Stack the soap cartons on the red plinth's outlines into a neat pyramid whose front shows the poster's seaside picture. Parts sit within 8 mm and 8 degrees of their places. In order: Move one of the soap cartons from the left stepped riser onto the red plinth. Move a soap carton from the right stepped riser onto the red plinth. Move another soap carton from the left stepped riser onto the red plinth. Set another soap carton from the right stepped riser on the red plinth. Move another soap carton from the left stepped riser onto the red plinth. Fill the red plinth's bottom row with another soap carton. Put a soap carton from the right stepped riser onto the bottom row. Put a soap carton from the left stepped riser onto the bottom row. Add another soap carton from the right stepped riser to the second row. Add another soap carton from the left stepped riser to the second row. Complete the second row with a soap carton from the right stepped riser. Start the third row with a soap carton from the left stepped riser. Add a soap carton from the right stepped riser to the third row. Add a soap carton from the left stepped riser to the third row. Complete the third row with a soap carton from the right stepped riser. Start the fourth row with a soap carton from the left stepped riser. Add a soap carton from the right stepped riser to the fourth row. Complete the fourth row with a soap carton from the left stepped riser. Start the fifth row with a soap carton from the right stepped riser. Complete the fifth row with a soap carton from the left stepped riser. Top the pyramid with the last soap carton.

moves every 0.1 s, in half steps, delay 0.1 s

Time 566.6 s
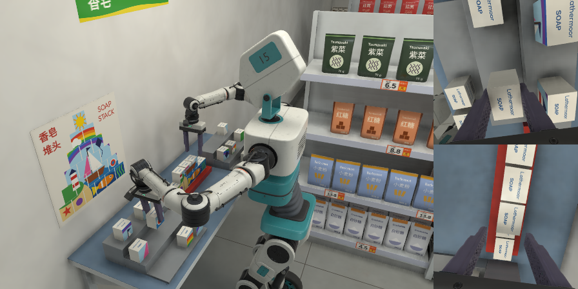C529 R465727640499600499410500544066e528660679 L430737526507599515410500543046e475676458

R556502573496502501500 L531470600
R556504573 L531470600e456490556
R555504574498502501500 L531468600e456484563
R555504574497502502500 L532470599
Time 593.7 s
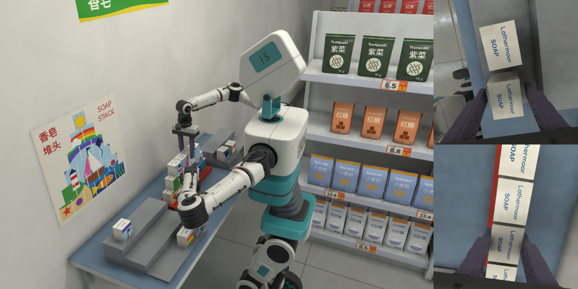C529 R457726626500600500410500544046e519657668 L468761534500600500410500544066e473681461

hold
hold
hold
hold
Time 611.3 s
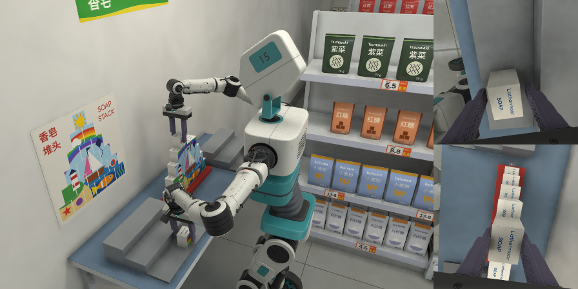C529 R450696612500600500410500544046e513643649 L458761518507598516408500538066e492675446

hold
hold
R500484500 L500486500
R500458500 L501464504500500500493
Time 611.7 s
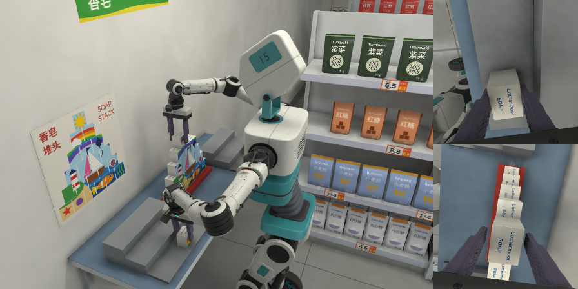C529 R450697612500600500410500544066e513643650 L458761518507598516408500538046e492675446

R510440508 L499442520500500500504
R526436521500502500500 L498426537
R544454540500504500500 L499422556
R562488557499504498500e548484576 L500424568500502500500
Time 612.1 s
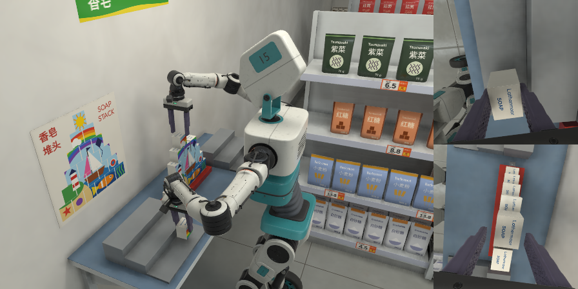C529 R452685614500600500410499544066e516638649 L458749522506598516408500538046e490674447

R571520566499506498500 L501426574
R572540568 L500428575500502500500e439470553
R572550565501504497500 L498428573e441460556
R572552565501506497500 L498428573
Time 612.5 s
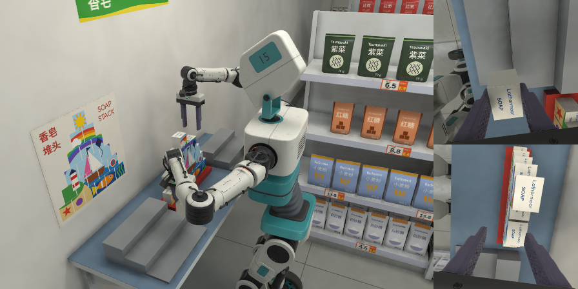C529 R464686626499600500412499547066e528638668 L458735536506599516408500539046e477670456

R572550565499506498500 L500428575
R571550563499504498500 L500428575502502499500
R572550565499504498500 L498428573
R571550563501506497500 L498428573500502500500
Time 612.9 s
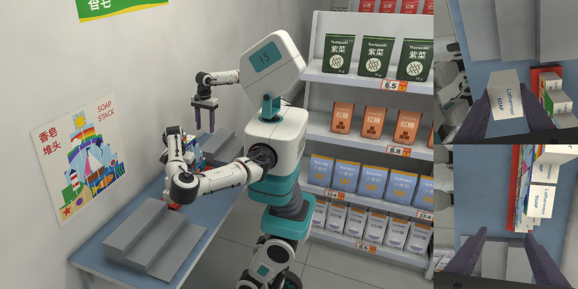C529 R482699642499600500414499551066e543644685 L458717554507599516408500540046e466662471

R571550563501506497500e582532544 L500428575e474452575
R572550565e588532538 L500428575e481450575
R572548565500504500500 L500428572e487456574
R571548563500506500500 L498428573e492458578
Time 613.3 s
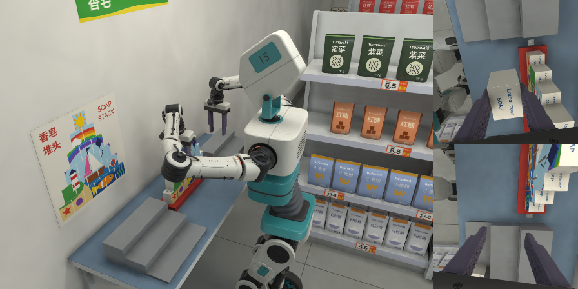C529 R496709655500600500416500554066e562652696 L457703569507599515409501541046e459652488

R571550563501506497500 L498428573501502502500e497458579
R569550564501504497500 L498428573e503458580
R572550565502504499500 L498432576e510460583
R572548565500506500500 L498440580e515464587
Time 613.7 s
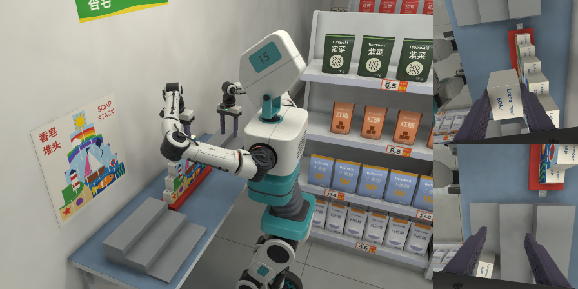C529 R514721671500600500418500557066e583662700 L457685587507599515409501542046e458642506

R571548563499506498500 L500456587501502502500e518472591
R569550564502504499500 L500478594e521482596
R569550564502504499500 L498494598e525492599
R571548563502506499500 L497500600503502501500e532498601
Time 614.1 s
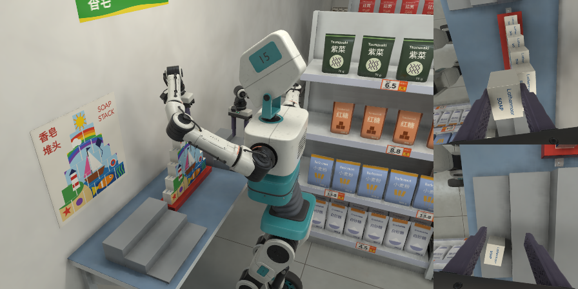C529 R529732685500600500420500560066e604671697 L457675606508599515410501543046e462636527

R561542555 L497502586
R547532541500502500500 L496502563501500502500
R528518524500502500500 L496502537
R511506509502502499500 L497502514
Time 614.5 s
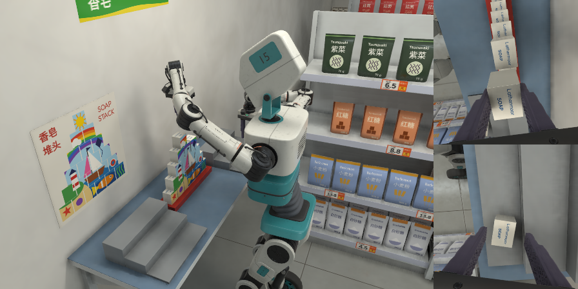C529 R543742697499600500422500562066e618676691 L457675625508599515410501544046e469636547

R501500502
hold
hold
R500530500 L501546502
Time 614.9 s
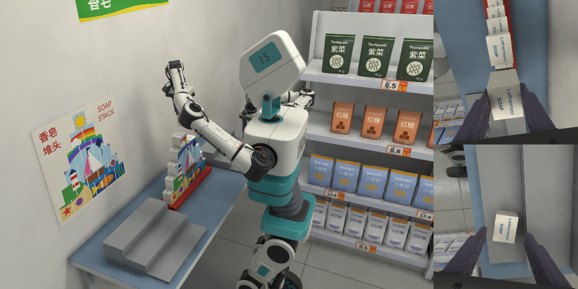C529 R544742698500600500422500563066e619677690 L456675626507599515410500544046e470637549

R500560500 L500590500
R500562500 L497592499e467538476
R500546500 L499570498e478526481
R502528499 L503544498e487518487
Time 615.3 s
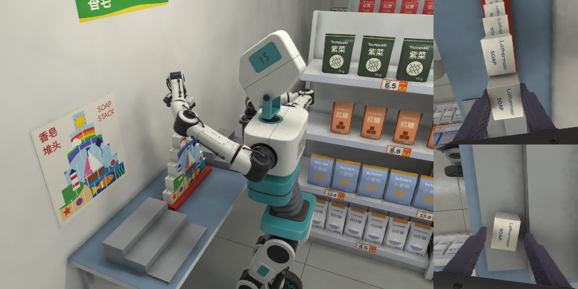C529 R544752698500600500422500563066e618676691 L456690627507599515410500543046e465643545

R500516500 L502524499e494510494
R500508500 L500510500
hold
hold
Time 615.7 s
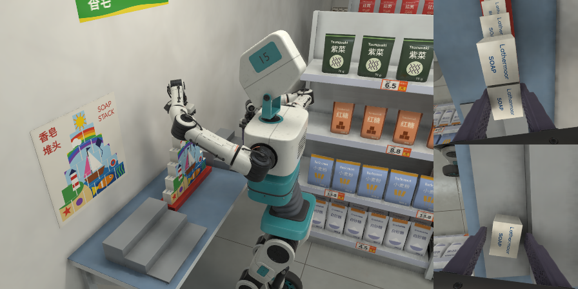C529 R544757698500600500422500563066e618676691 L456696626508598516410500544046e463646543

R500500500500500500474 L498504501500500500520
hold
hold
hold
hold
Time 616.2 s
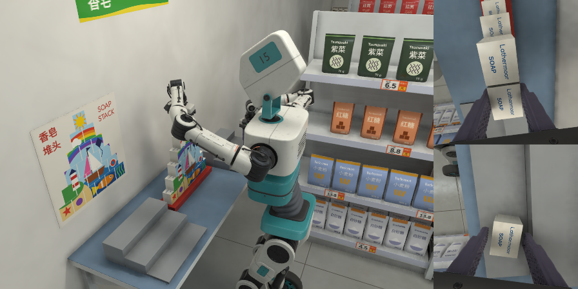C529 R544757698500600500422500563060e618676691 L456696626508598516410500544046e463646543

hold
R500496500 L502496499
R498474497500500500493 L499480498
R493446493500500500504 L498464497
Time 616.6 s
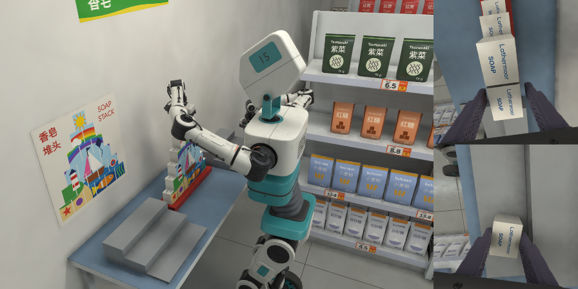C529 R544756698500600500422500563046e618676691 L456696626508598516410500544066e463646543

R479424483500498500500 L498452487
R464414471 L498450472500500500540
R451418458499496498500 L493462450500500500540
R441426448 L490478432500500500540e483486435
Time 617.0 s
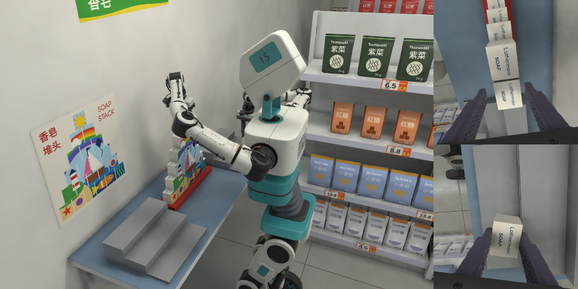C529 R538739694500600500422500562046e615675692 L456686622507598516410500544066e464642542

R436430444500496500500 L488488421499500498540e482490426
R434432445500494500500 L489490418499500498540
R434434445500494500500e416458518 L490496417500500500533
R433434444498496501500e418454511 L489504418
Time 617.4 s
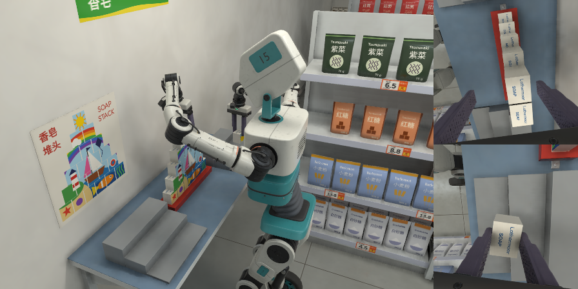C529 R524724681501600500419500559046e599669698 L453683605507598516410499543106e460640526

R436434444498496501500e417448502 L489514418
R436434444500494500500 L491522422
R434434445 L491528422
R433434444499496503500 L488530421
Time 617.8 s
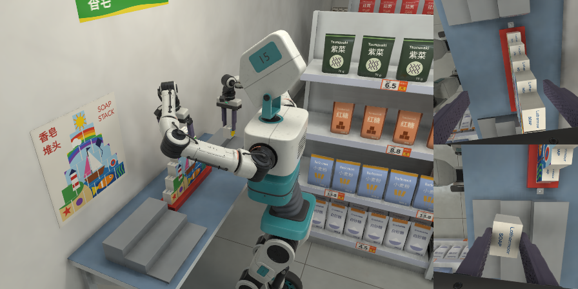C529 R510709669501600500417500556046e579657699 L451687587507598517410499543128e458644508

R435434442499494503500 L488532421e507522428
R436432444 L491532422
R434432445500496500500 L491530422
R434434445500494500500 L489530423
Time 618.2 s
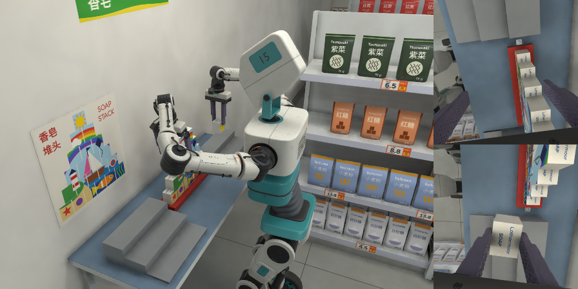C529 R496694656500600500416500554046e561647694 L449694570507598516410499543128e459649491

R434434445e433450446 L489530423
R436434444499496503500e442438435 L489530423
R435434442499494503500e445440429 L491530422
R432438442501494502500e448444419 L491530422
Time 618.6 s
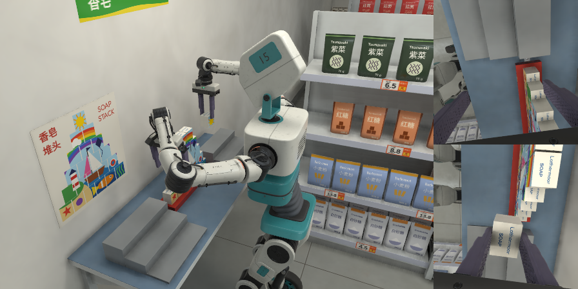C529 R481679644501600500414501550046e545636681 L447701552507598516410499543128e464656475

R429454441501494502500e443460415 L489530423
R426470436501496502500e436482415 L489532423
R422486434501496502500e431498411 L490530427
R421496435499494503500e435506406 L490526435
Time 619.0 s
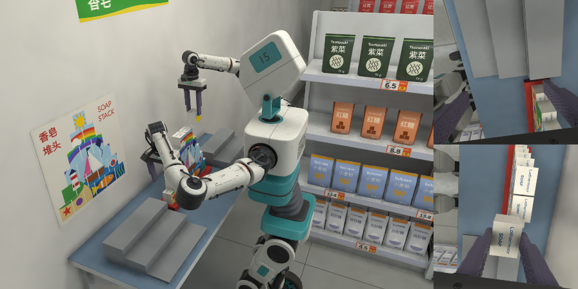C529 R466670630501600500412501547046e531627662 L445708535507598516410499543128e472663462

R437500449 L493520450
R458500466501498502500 L497512466
R478500486 L500504486
R493500497
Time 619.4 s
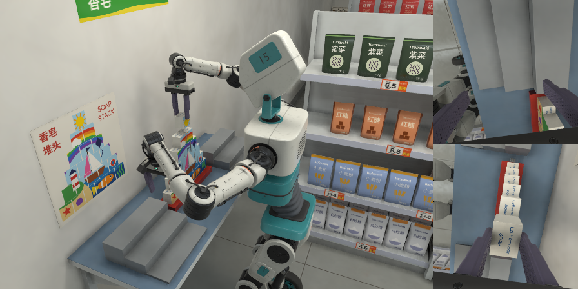C529 R454670619501600500410500544046e520629644 L443711525507598516410500543128e479666455

hold
hold
R499516498
R499532498498498501500
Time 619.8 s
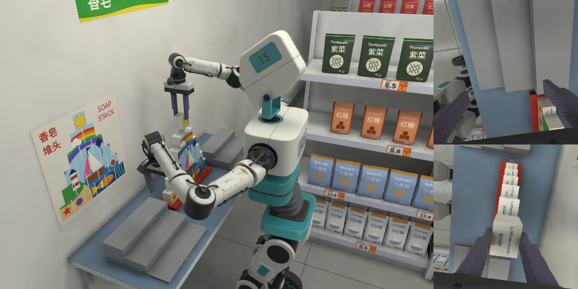C529 R453670619500600501410500544046e519629643 L443711525507598516410500543128e479667455

R500532500
R501524502 L500500500
R500514500
R499508498500500500520
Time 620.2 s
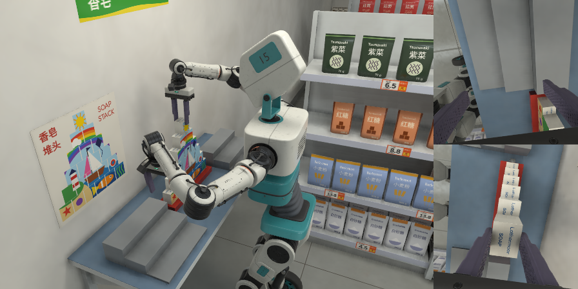C529 R453677619500600500410500544046e520631647 L443711525507598516410500543128e479667455

R500504500
hold
hold
hold
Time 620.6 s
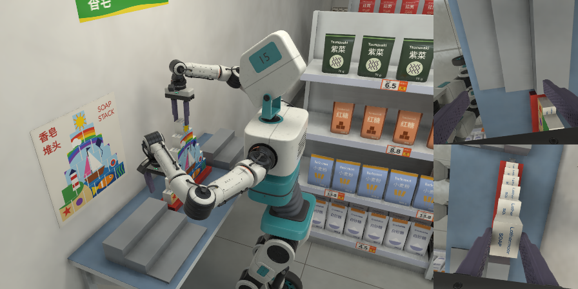C529 R453677619500600500410500544053e519631648 L443711525507598516410500543128e479667455

hold
R500496500
R500478500
R506458501
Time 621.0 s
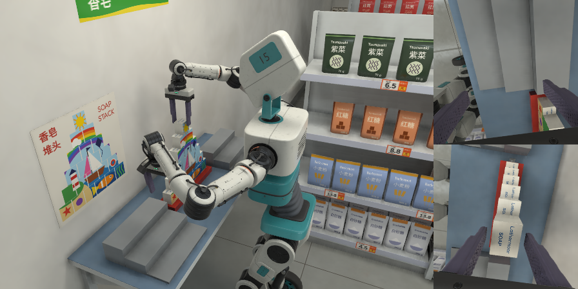C529 R453677619500600500410500544066e519631648 L443711525507598516410500543128e479667455

R520452508
R538460520500500500540
R559480535500500500540
R574500542499500498540
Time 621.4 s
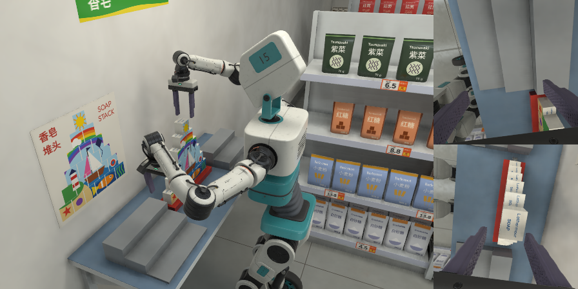C529 R459668622499600500410499544066e523628649 L443711525507598516410500543128e479667455

R583508545499500498540
R586512546501502497540e569496579
R586512546501502497522e571500570
R585512544e572508565
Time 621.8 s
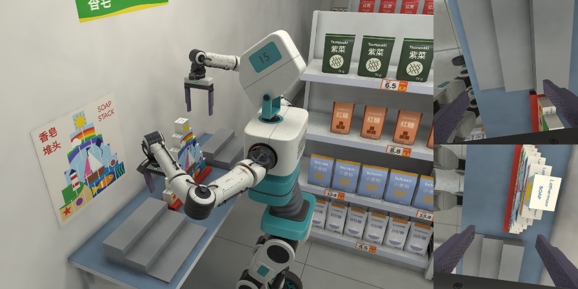C529 R477669632499600500410499544116e537626667 L443711525507598516410500543128e479666455

R583512545
R579512543
R564510534
R544506523
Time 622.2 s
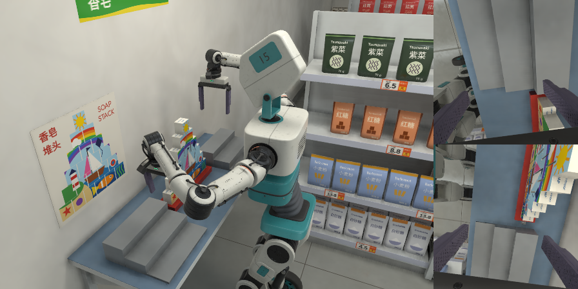C529 R495672642499600500410499544128e552629681 L443711525507598516410500543128e479666455

R521502510
hold
R500500500
hold
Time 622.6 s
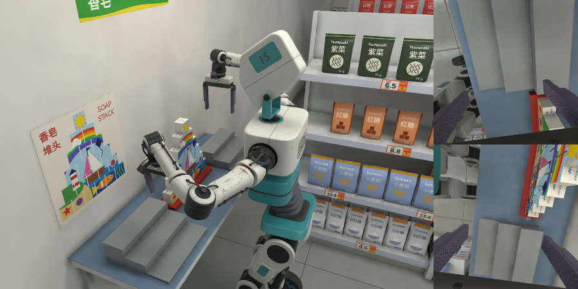C529 R499672644500600500410500544128e557630684 L443711525507598516410500543128e479666455

hold
hold
hold
hold
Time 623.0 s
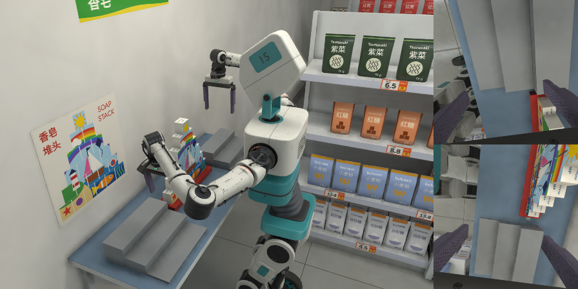C529 R499672644500600500410500544128e557630684 L443711525507598516410500543128e479666455

hold
hold
hold
hold
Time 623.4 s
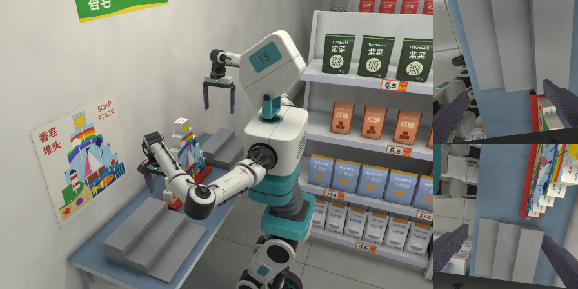C529 R499672644500600500410500544128e557630684 L443711525507598516410500543128e479666455

done
